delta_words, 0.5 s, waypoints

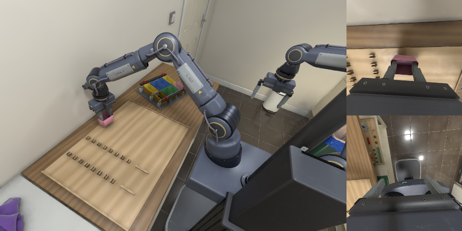R 498 411 580, 0 100 0, 90 0 -43, 110. L -252 620 571, 0 100 0, 55 0 84, 41. Base. Camera 695, 10 70 71, 99 -15 0

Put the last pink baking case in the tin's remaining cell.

R right 1 tipaway 0 L right 40 up 50 away 40 ccw 15 open 2 B501500500
